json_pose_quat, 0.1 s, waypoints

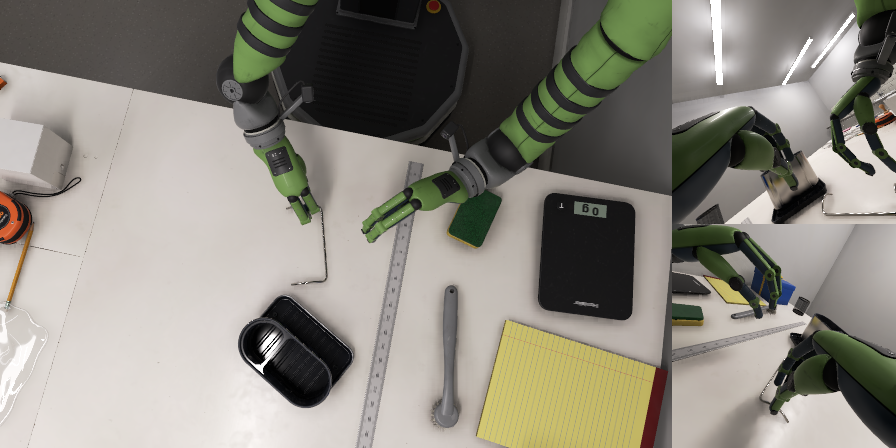R 658 -33 61, 10 22 -97, 87 45 20, 20, tips 15 23 147, 23 58 144, 6 58 144. L 706 96 133, 59 -58 -57, -40 40 -82, 19, tips 15 -24 147, 23 -58 144, 6 -58 144. Camera 883 57 1029, -19 -3 -98, -20 98 1
{"right": {"position": [0.658, -0.033, 0.061], "rotation": [0.012, -0.508, -0.853, -0.122], "gripper": 0.020, "thumb": [0.015, 0.023, 0.147], "index": [0.023, 0.058, 0.144], "middle": [0.006, 0.058, 0.144]}, "left": {"position": [0.706, 0.096, 0.133], "rotation": [0.181, -0.340, 0.818, -0.428], "gripper": 0.019, "thumb": [0.015, -0.024, 0.147], "index": [0.023, -0.058, 0.144], "middle": [0.006, -0.058, 0.144]}}

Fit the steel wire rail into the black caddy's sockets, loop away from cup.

{"right": {"position": [0.657, -0.031, 0.056], "rotation": [-0.081, -0.548, -0.830, -0.063], "thumb": [0.015, 0.022, 0.147], "index": [0.023, 0.057, 0.144], "middle": [0.006, 0.059, 0.144]}, "left": {"position": [0.697, 0.103, 0.136], "rotation": [0.181, -0.338, 0.817, -0.430], "gripper": 0.020, "thumb": [0.015, -0.023, 0.147], "middle": [0.006, -0.059, 0.144]}}
